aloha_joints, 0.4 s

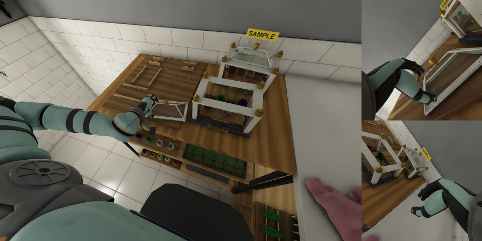R joints 76 106 -40 127 121 -81 60, 432 -299 286, 0 0 -100, 98 21 0, 29, tips 13 19 105, 18 60 105, 3 60 106. L joints 39 86 -63 143 14 -86 129, 446 289 62, 50 6 -87, -86 -10 -50, 59, tips 12 -1 104, 20 -73 105, 6 -73 105. Torso joints 205. Base. Head 20 47. Camera 154 28 493, 50 23 -83, 34 -94 -6
[0.685, 1.505, -1.091, 2.498, 0.243, -1.504, 2.243, 0.74, 0.012, -0.001, 0.104, 0.020, -0.073, 0.105, 0.006, -0.073, 0.105, 1.333, 1.858, -0.703, 2.217, 2.105, -1.421, 1.056, 0.36, 0.013, 0.019, 0.105, 0.018, 0.060, 0.105, 0.003, 0.060, 0.106, 0.205, 0.000, 0.000, 0.000, 0.351, 0.819]

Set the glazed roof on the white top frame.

[0.969, 1.550, -1.032, 2.425, 0.887, -1.421, 1.975, 0.60, 0.012, -0.010, 0.105, 0.020, -0.068, 0.105, 0.006, -0.068, 0.105, 1.329, 1.857, -0.705, 2.217, 2.100, -1.416, 1.054, 0.36, 0.012, 0.018, 0.104, 0.018, 0.060, 0.105, 0.003, 0.060, 0.106, 0.206, 0.000, 0.000, 0.001, 0.348, 0.820]
